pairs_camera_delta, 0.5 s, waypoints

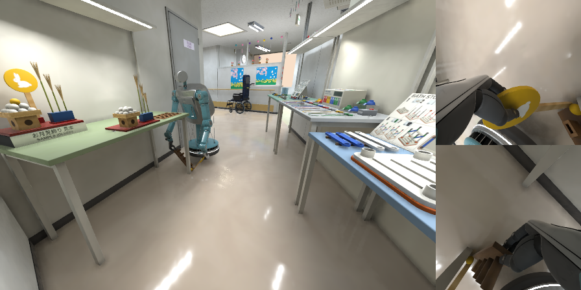R -529 70 1974, 75 65 -6, -53 66 54, 7, tips 13 34 124, 21 55 126, 4 57 126. L -171 153 1852, -47 33 82, -80 -55 -23, 3, tips 17 -34 124, 25 -51 126, 4 -53 125. Base. Camera 1036, -1 -93 -37

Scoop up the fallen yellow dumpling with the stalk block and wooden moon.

R: position x=-3 y=+0 z=-1 rotation rx=+0.0 ry=+0.5 rz=+0.2 grip=-7 thumb thumb_x=+7 thumb_y=+32 thumb_z=-15 index index_x=-2 index_y=-16 index_z=-7 middle middle_x=+0 middle_y=-12 middle_z=-6 | L: position x=-1 y=-1 z=+2 rotation rx=+0.2 ry=-1.2 rz=+0.9 grip=-3 thumb thumb_x=+3 thumb_y=-27 thumb_z=-11 index index_x=-5 index_y=+17 index_z=-8 middle middle_x=+1 middle_y=+6 middle_z=-3
